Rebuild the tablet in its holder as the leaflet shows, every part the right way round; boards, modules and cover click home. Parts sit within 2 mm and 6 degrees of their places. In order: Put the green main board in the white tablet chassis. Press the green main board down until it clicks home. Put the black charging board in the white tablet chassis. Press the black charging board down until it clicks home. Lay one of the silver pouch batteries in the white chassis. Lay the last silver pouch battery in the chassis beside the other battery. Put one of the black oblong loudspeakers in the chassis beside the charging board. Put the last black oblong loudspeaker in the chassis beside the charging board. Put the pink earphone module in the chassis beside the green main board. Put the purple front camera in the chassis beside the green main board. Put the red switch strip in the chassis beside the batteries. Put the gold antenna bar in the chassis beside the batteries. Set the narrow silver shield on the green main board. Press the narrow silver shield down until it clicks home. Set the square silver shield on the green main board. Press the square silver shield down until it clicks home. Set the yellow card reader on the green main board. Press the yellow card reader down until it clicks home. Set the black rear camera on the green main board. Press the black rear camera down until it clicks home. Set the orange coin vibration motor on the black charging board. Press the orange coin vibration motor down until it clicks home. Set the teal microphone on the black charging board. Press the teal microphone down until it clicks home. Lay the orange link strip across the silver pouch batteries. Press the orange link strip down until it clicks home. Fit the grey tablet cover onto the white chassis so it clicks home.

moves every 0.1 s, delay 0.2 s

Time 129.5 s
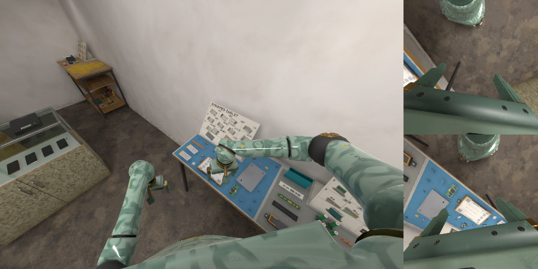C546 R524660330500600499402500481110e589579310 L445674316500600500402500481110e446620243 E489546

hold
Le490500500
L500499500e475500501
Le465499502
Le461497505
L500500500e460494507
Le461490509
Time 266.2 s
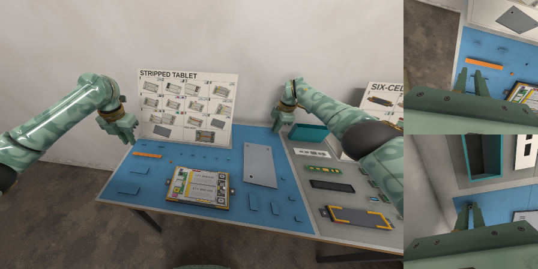C545 R588618373502600500493500400011e592558301 L432602339500600500599500485018e389568284 E500545

R455482475499481501500
R448486470499480501500
R444489468499480501500
R442491468499480501500
R442493469499480501500
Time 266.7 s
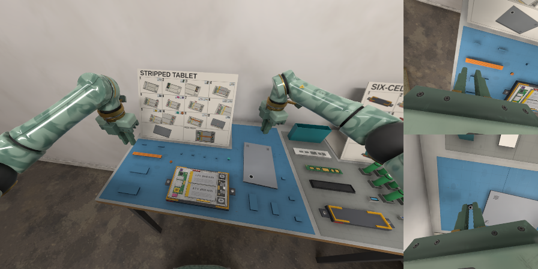C545 R564609360501600500529500404011e601556297 L432602339500600500599500485018e389568284 E500545

R442496468499480501500e485505507
R442497468499480501500
R441498468500480500500
R442499469500480500500
R442501469499480501500
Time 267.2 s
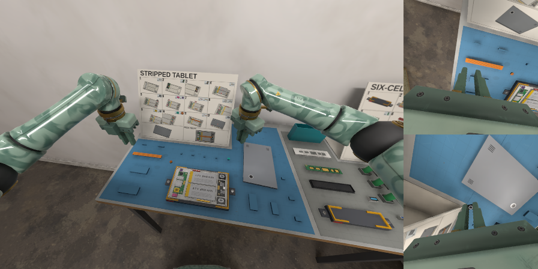C545 R534607343501600500561499421011e593557301 L432602339500600500599500485018e390568284 E500545

R442502469499480501500
R443504469500480501500
R443505468500480501500
R446507470500480501500
R451508473500481501500
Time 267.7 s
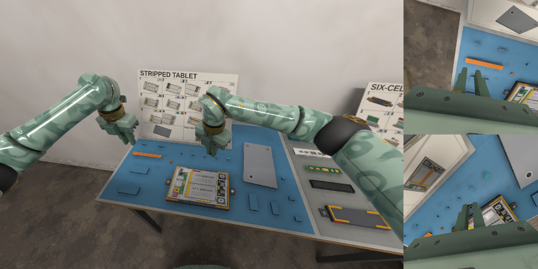C545 R503608326501600500586499449011e573558306 L432602339500600500599500485018e390568284 E500545

R459510477500481501500
R469510483500481501500
R479509488500485501500e481507498
R487507493500490500500e488506498
R493504496500494500500
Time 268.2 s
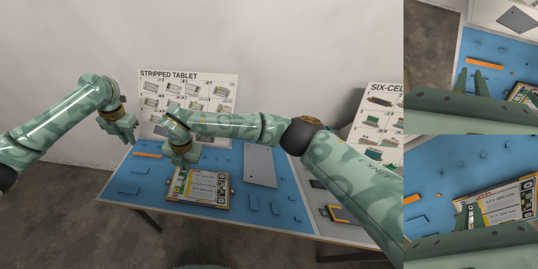C545 R484614315500600500598500480011e556561307 L432602339500600500599500485018e390568284 E500545

R496502498
R499501499500499500500
R500500499
hold
hold
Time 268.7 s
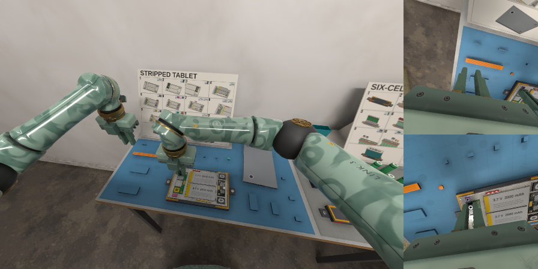C545 R482615314500600500599500486011e554561306 L432602339500600500599500485018e390568284 E500545

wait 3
R500501500
R500502500
R501502500
R501501500
R500501499
R500501499
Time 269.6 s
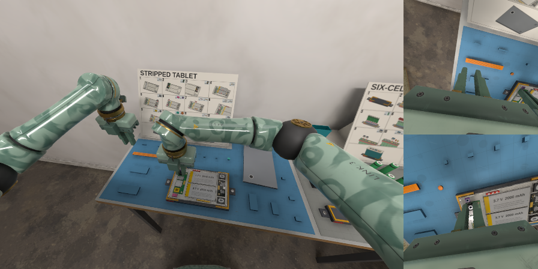C545 R482616314500600500599500486011e554562306 L432602339500600500599500485018e390568284 E500545

hold
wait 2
R500499500501500500510
R500499500501500500504
R500498500500500500500
R500497499
